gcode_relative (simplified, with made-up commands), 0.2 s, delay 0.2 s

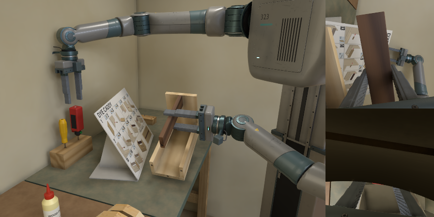R 686 -543 262, 0 0 -100, -74 -67 0, 62. L 409 -202 234, 66 -75 -1, 28 24 93, 50. Base. Camera 823 537 538, -45 -84 -30, -89 47 0

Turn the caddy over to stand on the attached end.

T2 G91 G1 X-7.5 Y-8.2 Z1.4 A5.5 B-6.0 C0.1 S39.5
